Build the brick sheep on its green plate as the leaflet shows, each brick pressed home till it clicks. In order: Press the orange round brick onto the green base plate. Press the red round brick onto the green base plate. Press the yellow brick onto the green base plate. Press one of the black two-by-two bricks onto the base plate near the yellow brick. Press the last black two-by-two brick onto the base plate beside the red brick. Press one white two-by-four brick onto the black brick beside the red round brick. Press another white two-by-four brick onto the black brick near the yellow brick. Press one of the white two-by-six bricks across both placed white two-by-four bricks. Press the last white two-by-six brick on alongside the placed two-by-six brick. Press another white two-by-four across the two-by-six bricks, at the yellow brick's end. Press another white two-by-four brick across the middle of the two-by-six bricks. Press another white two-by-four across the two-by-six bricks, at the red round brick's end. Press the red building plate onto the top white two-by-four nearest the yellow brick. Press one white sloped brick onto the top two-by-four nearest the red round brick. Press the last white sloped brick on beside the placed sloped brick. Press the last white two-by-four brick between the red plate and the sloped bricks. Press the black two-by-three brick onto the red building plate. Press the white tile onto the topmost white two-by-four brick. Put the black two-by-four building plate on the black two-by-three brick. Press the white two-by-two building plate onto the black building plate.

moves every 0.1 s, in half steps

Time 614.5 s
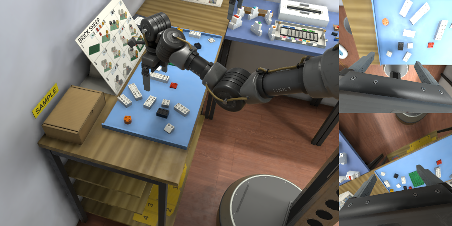C548 R578662546500600500451500413110e633568555 L494675446500600500549500587110e553642400

hold
R500504500 L500504500
R500514500e500514500 L500514500e500514500
R500530500e500530500 L501530498e500532500
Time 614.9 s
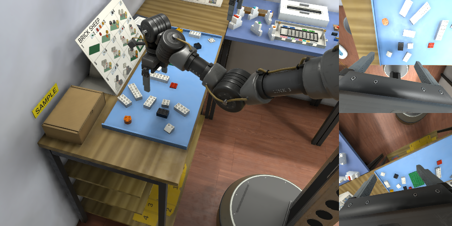C548 R579664546500600500451500413110e633569555 L494677446500600500549500587110e553642400

R500544500e500544500 L501544498e500546500
R500554500e500552500 L500556500e501550498
R500558500e498554499 L499558502e501548498
R500552500e500550500 L500552500e501548498
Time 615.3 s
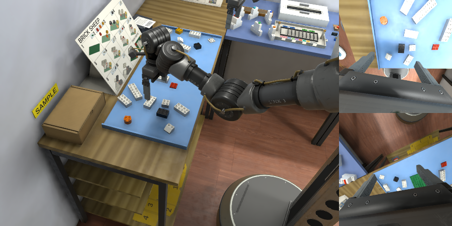C548 R578674546500600500451500413110e633578555 L494688446500600500549500587110e553652400

R500546500e500546500 L500544500e500546500
R501542498e500544500 L501542498e500546500
R501544498e500546500 L500544500e500546500
R500546500e500548500 L500546500e500546500
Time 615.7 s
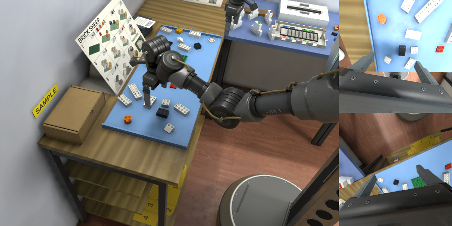C548 R579683546500600500451500413110e633587555 L494697446500600500549500587110e553661400

R500544500e500546500 L500546500e500546500
R500544500e500544500 L500544500e500546500
R500540500e500542500 L500540500e499546502
R500532500e502538501 L501532498e498542504
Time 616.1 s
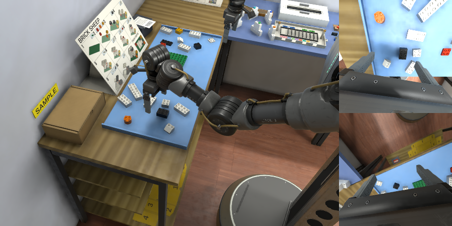C548 R578692546500600500451500413110e633596555 L494705446500600500549500587110e553670400

R500516500 L500516500e498526504
L500506500e499508502
hold
hold
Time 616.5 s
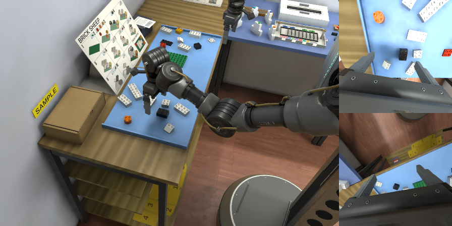C548 R578693546500600500451500413110e634599555 L494706446500600500549500587110e553673400

R501502498
hold
L500500500 B502500500
B510500500
B523500500
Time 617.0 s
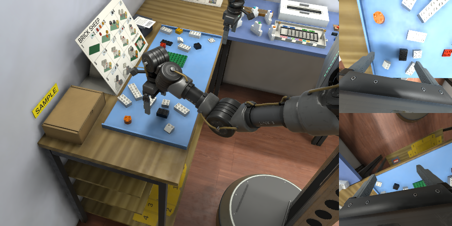C548 R578693547500600500451500413110e632599556 L494706446500600500549500587110e552673401

B537500500
B548500500
B555500501
B559500501
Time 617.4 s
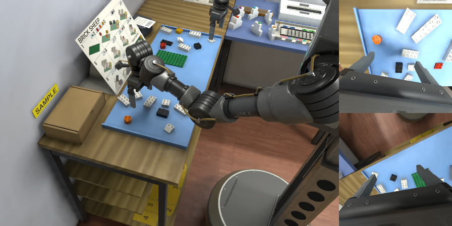C548 R561693556500600500451500413110e616599565 L476707456500600500549500587110e535673410

B559500501
B553500500
B544500500
B534500500
